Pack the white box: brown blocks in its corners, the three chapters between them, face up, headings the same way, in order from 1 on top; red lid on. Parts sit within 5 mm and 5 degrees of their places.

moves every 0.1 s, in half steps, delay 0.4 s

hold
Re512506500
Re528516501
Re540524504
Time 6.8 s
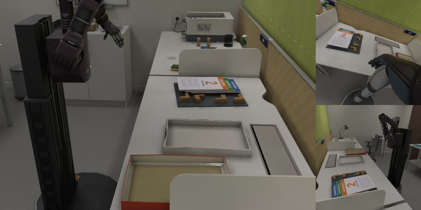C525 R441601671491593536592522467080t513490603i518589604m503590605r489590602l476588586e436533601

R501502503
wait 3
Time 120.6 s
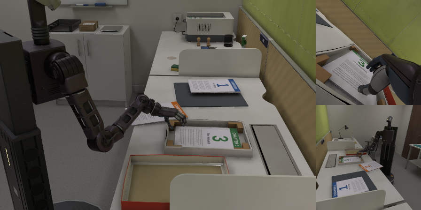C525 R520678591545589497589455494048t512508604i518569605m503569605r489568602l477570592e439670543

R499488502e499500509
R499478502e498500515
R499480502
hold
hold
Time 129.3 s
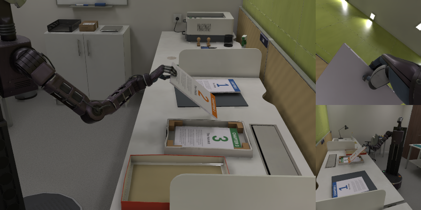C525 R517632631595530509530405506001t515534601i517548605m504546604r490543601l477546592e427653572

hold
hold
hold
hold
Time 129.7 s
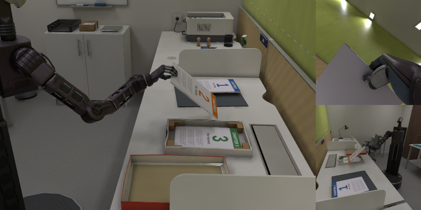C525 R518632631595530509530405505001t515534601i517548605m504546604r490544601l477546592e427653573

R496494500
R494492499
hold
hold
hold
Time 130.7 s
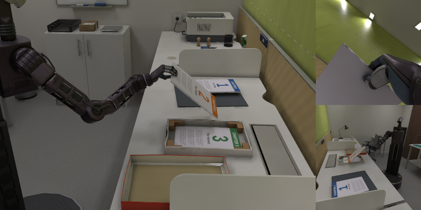C525 R517632630595530509529405505001t515533601i518548605m504546604r490544601l477546592e427653572

R500498493 B482447499
B480442500
B481443500
B482447500
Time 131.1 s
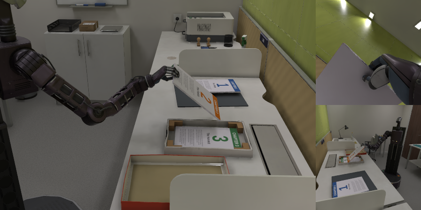C525 R520631623595530509529405506001t515533601i518548605m504546604r490544601l477546592e430653564

B485454499
B488465499
Rr501492495 B492477499
B497490500
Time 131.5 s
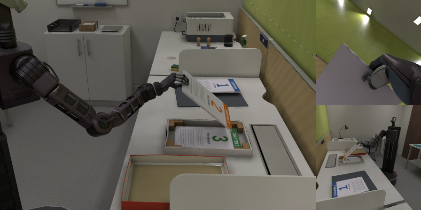C525 R530632599595530509529405505001t515533601i518548605m504546604r490544601l477546592e439653541

hold
hold
hold
hold
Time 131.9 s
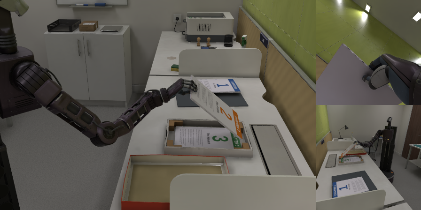C525 R536632583595530508529405505001t515533601i518548605m504546604r490544601l477546592e446653526

hold
hold
hold
R500520507503498499500
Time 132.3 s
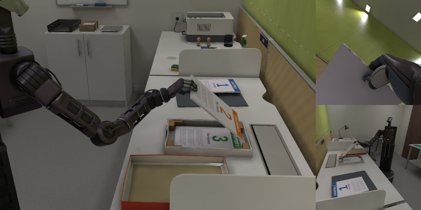C525 R536632584595530509529405505001t515533601i518548605m504546604r491544601l477546592e446653526

R504544512506494501500
R503558511
R500550504
R497534505494500499500
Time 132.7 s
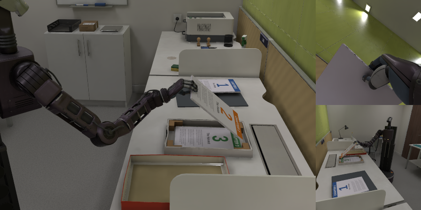C525 R536632583595530508529405505001t515533601i518548605m504546604r491544601l477546592e446653525

R496522510489500498500
R495518523484500499500
R491526530483502501500
R471546527491510506500
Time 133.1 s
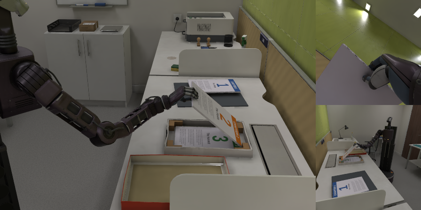C525 R538642585594531512531405504001t515533602i518548605m504546604r491544601l477546592e445654527

R451566514504516509500
R442582506510520514500
R447586502512522515500
R457580504510520514500t499528485
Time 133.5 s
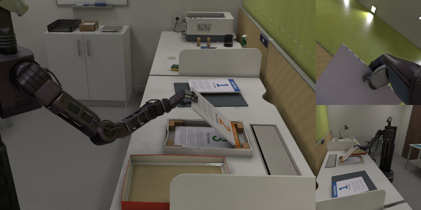C525 R538647588594534509532406512001t515533602i518548605m504546604r491544601l477546592e445653530

R469564504508516510500t500530484i498478487m500495497r500493496
R482538503t500532483i498480488
R490514501503504502500
hold
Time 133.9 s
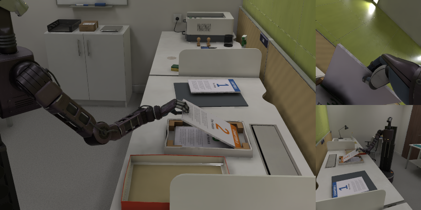C525 R528663590591542499542409504002t513530603i518545604m504545603r491544601l477546592e437658536

R497496501501500503500t502533482m499497499
R497496501499500502500
hold
hold
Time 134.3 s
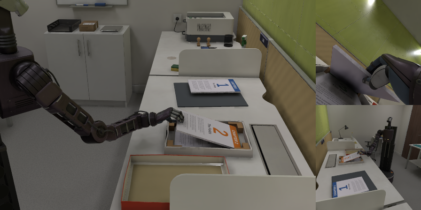C525 R524672591589545494545411497002t511529603i517543604m504544602r489543600l477546592e433659541

hold
hold
R500500500
hold
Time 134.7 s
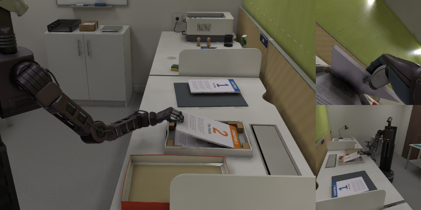C525 R524672591588546494546411497002t511529603i517543604m503545603r489543600l477546592e433659541

hold
Rt503533481
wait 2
R494510501499498516500t502527487i499484491m501499500
R493522503501496529500t500519492i499488494m500501501r501495497
R492528502503496537500t499514495i500491496m500503501r501496498
R492528502503496537500t499512496i500493497m500503501r501497498
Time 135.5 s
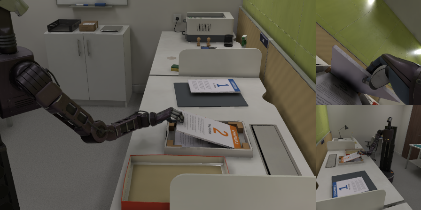C525 R524672591588546494546411497002t511529603i517543604m503545603r489543600l477546592e433659541

R493528503502496542500t500511497i500495498m500503501r500499499e501500494
R493530503501496543500t500511497i500497499m500501500r500499500e511494493
R497530501502498542500t500511498r501500500e515492498
R497528501502500539500t500512497i500495499r500501500
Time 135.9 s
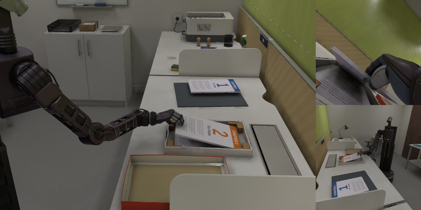C525 R523677591579562496561421497007t512526604i518544604m503547604r490544600l477546592e432661540

R497526501500500531500i500495499r500501500
R496522502499500521500t500515496r500502501
R497516501500500512500r500502501
Rm500498499
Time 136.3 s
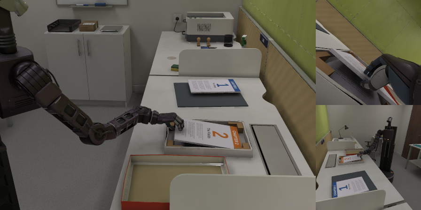C525 R522684591560580499580440498017t512520605i518549605m503550605r490546601l477546592e433660539

Rt500516497
Ri499493498
hold
R499500502t500508499i500497499m500499500
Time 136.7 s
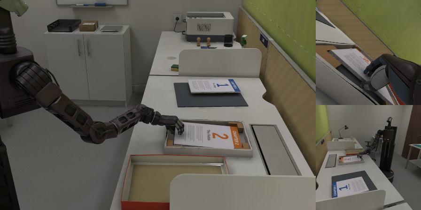C525 R521688591551586499586449497021t512517605i518550606m503552605r490548601l477546592e433659541

R497500501500504507500t501500500i501500500m500500501
R497500501499506509500t500498500i500502500m500503500r500502500l500502500
R497500501499506509500t500496499i500505500m500505500r500505500l500505500
R496494502501504506500t500493499i500514499m500511500r500509500l499514500
R497488501501504503500t501489498i500518499m500515500r500514501l500521501
R497466501t501494499i500513499r500512501e510494495
R496440500m500506500r500511500l501510499e519492484
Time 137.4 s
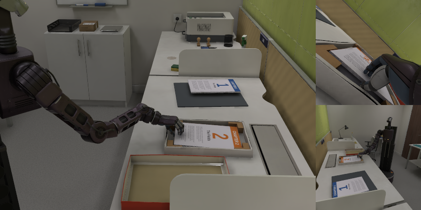C525 R521689591548588498588452496024t512515606i518551606m503552605r490549601l477546592e434659542

R493432500t501500500r500507500l501504499e518492486
R493446500t500503500i499500500
R494470501
hold
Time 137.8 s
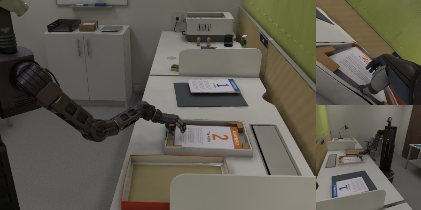C525 R521686591545589497589455493047t513507604i518568605m503567605r490562602l476567593e435658543

hold
hold
R497486501
R497476501
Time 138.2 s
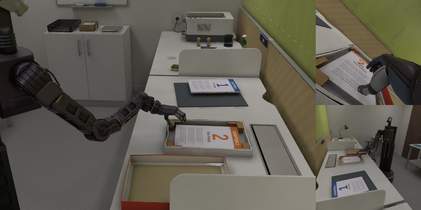C525 R520676591545589497589455493048t513508604i518569605m503568605r490569602l477571592e437657541

R497478501
hold
hold
hold
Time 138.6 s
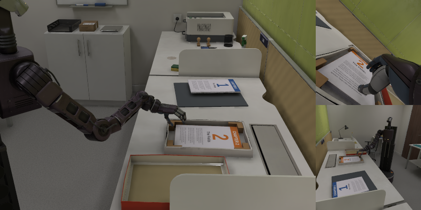C525 R520674591545589497589454493047t513509604i517569605m503568605r490569602l477571592e437657541

B501501500
B505504500
B511509500
B518514500
B524518500
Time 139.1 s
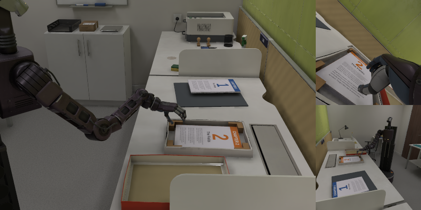C525 R520672591545589497589454493047t513509604i517569605m503568605r490569602l477571592e437656541

B529523500
B534527500
B539530500
B544534500
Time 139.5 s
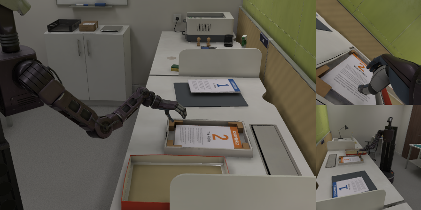C525 R521672598546589497589454493047t513509604i517569605m503568605r490569602l477571592e438656546

B548537500
B551540500
B554542500
B556543500
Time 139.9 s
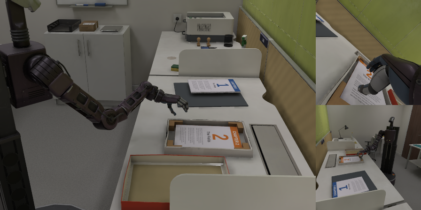C525 R524672616546589497589454493047t513509604i517569605m503568605r490569602l477571592e442656563

B558545500
R500500500 B559546500
B559547500
B559546500
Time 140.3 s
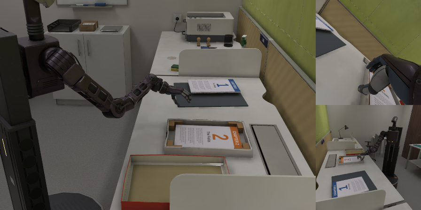C525 R530672643545589497589454493047t513509604i517569605m503568605r490569602l477571592e447656589

B558545500
B556543500
B554542500
B551540500
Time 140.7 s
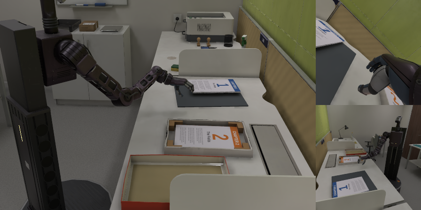C525 R537672674545589497589454493047t513509604i517569605m503568605r490569602l477571592e454656620

B549538500
B544534500
B540531500
B536528500
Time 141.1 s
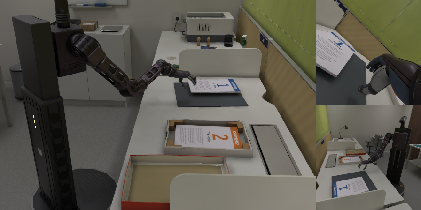C525 R543672703545589497589454493047t513509604i517569605m503568605r490569602l477571592e460656649

B531524500
B525520500
B519515500
B513510500
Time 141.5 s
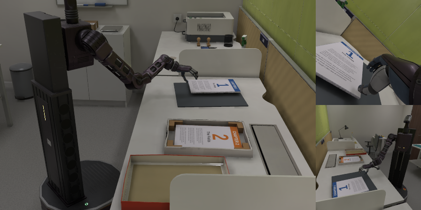C525 R548672725545589497589454493047t513509604i517569605m503568605r490569602l477571592e465656673

B507505500
hold
hold
hold
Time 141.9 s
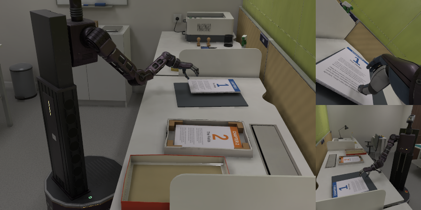C525 R550672738545589496589454493047t513509604i517569605m503568605r490569602l477571592e467656686

hold
hold
hold
hold
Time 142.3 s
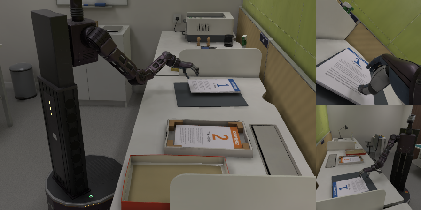C525 R550672739545589497589454493047t513509604i517569605m503568605r490569602l477571592e468656689

R471502498499496478500t500507500i500494500m500494500r500494500l500494500
R444506498499492457500t500505500i500498500m500499500
R428512498499488445500t501519497i500491499m500496499r500494500l500495500
R433512498499488445500t500504500i500495500m500495500r500495500l500496500
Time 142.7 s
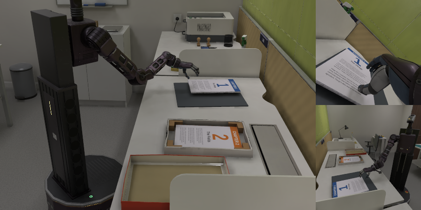C525 R550672739545589497589454493047t513509604i517569605m503568605r490569602l477571592e468656689

R444520498501488453500t500502500i500496500m500496500r500495500l500495500
R464524501499492467500t499498502i500497501m500496501
R486532500498494480500t500506500i500496500m500499500
R502534501499498490500t502524492i500487496m500494498
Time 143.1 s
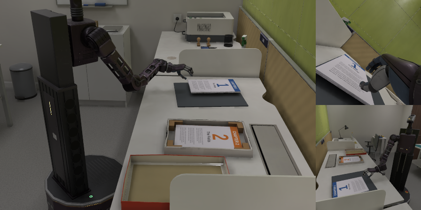C525 R541673739568573499573432498029t513521603i517562605m503564605r490563602l477565592e461663682

R509530501t501507498i500495499m500497499
R506520501t499492502i500503501m500499501
R502510501t499486504
hold
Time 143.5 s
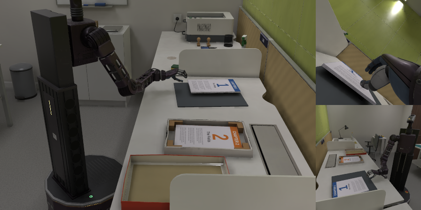C525 R536678739581558503558419502022t513524604i517557605m503560605r490559602l477560592e455667676

hold
R508522498
R517544496
R527544498500502500500
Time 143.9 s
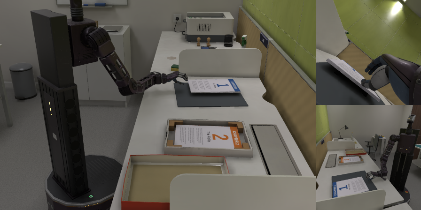C525 R537682739582557503557418502022t513523604i517557605m503558605r490559602l477560592e456667677

R535526501
R543512503
R546504502
R538498500
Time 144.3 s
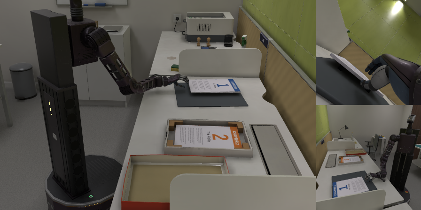C525 R540687738582557502557418502024t513521604i517558605m503558605r490559602l477560592e457666679

R526498500
hold
R503498502
hold
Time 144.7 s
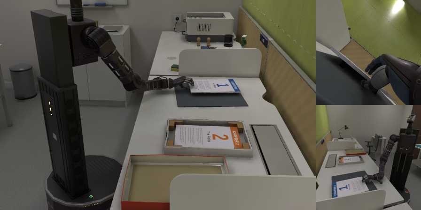C525 R549690738582557502557418501024t513521604i517558605m503558605r490559602l477560592e461662684

hold
hold
Rt500506500i500495500m500494500r500495500l500495500
hold
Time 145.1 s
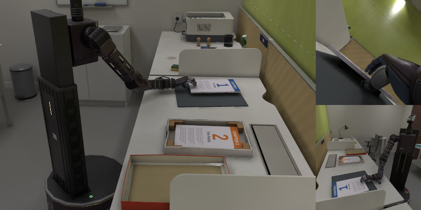C525 R551690738582558502558418501024t513521604i517558605m503558605r490559602l477560592e464660686

Rt500501500i500495500m500494500r500495500l500495500
Rt500499500i500495500m500494500r500495500l500495500
Ri500495500m500494500r500495500l500495500
Ri500494500m500499499r500494500l500495500
Rr500494500l500494500
Rt502519494i500492496m501494497r500494500l500494500
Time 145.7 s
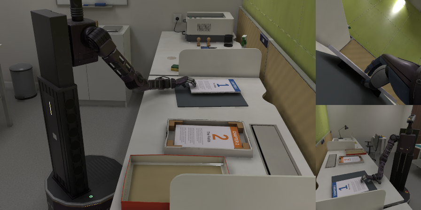C525 R551690738582558502558418501016t513524605i517553605m503552606r490554602l477555592e464660686

Rt504534485i499484492m501489496r500495498
Rt506542476i499478488m501486494r501492496
R502482501499498497500t505539478m501485493r501490495
R509450501499496497500t505537479
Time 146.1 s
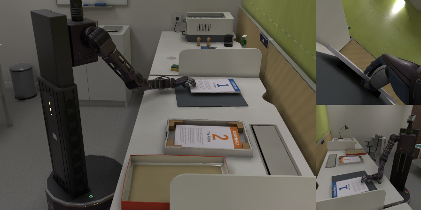C525 R551690738582557502557418501015t513521605i517549606m503550605r490547603l477549592e464660686

R516422501499494494500t504536480m498484492
R519408500497492493500t503534481
R521408501496492491500
R528406501496490488500
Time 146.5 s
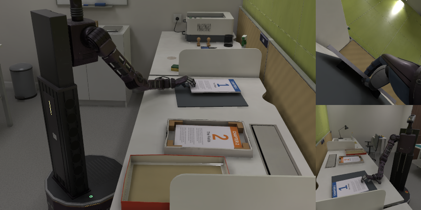C525 R551688738583555502555417502007t514528603i517547605m506550605r489547603l477545592e464660685

R535404501495490485500
R542404500493488481500e544466478
R545406500492486479500
R549406500491484476500i499480488r502492496
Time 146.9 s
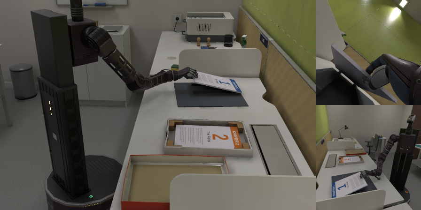C525 R555672738586551505550414507003t514530603i517545604m508546604r489544602l477544592e467660679

R539406498494486480500t503530482i499479488m497486492
R520400494500494486500t502529483i499478487m497486491l501498499
R502410478507504493500
R490440459516514493500t500529484i499476486m500489493r501494497
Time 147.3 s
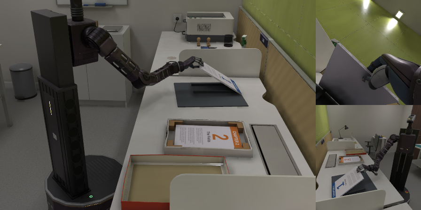C525 R564654739591541510539409514001t514532602i517546605m507546604r489543602l477545592e475654676

R487470452518516494500
R490486463514512497500
R494490480508508498500
hold
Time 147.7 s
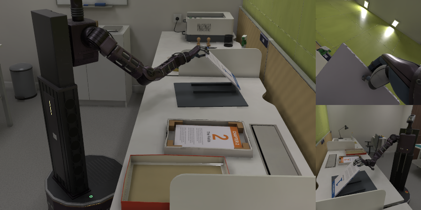C525 R570636737594532514530406517000t516533601i517548605m504544604r490542601l477543591e480648673

R494494499t499528484i499475486m501490494
R496494500500500496500
hold
hold
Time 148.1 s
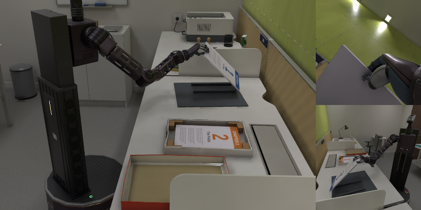C525 R569632730595531509530405506001t516533602i517548605m503544604r490541601l478543591e479650671

R496496500t498528485m499489493
R496496500500500496500
Rt497528485m498488492 B499499500
Rt497529484i498477486m497487491 B495496500
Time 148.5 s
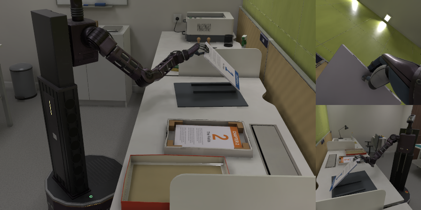C525 R569632730595530508530405505001t516533602i517548605m505545604r490541601l478543591e479650671

B489491500
Rt497528484i498476486m499489493 B482487500
B476482501
B471478501
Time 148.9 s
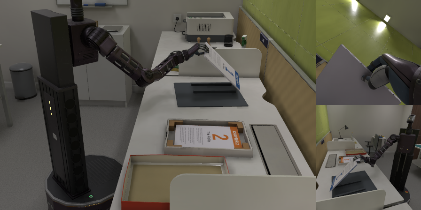C525 R569632730595530508529405505001t516532602i518547605m507545604r490541601l478543591e479650671

Rt496529485m498487492 B466474501
B461470501
B456466501
Rt496529484m501491494l501499500 B453464501
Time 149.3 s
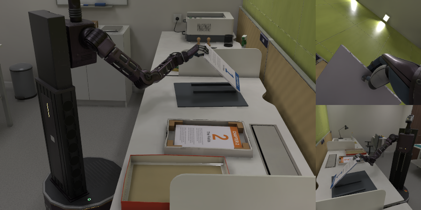C525 R567632722595530508529405505001t516532602i518547605m507544604r490541601l477543591e477650662

Rm502492495l500499500 B449461501
B446459501
B443457501
B442456501
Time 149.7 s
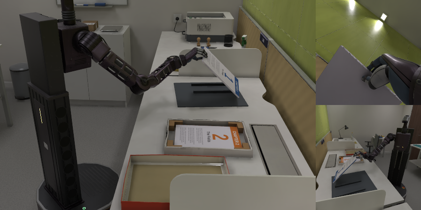C525 R562632703595530509529405505001t515532602i518547605m502543604r490541601l477543591e473650643

B441455501
B441455501
B441455502
Rt496529484m502491494l501500500 B442455502
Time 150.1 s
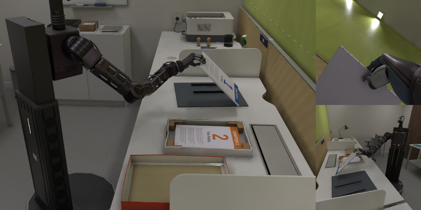C525 R556632676595530509529405505001t515532602i518547605m502544604r490541601l477543591e467650616

B443456501
B444458501
Rm499488493l501499499 B446459501
B450462501
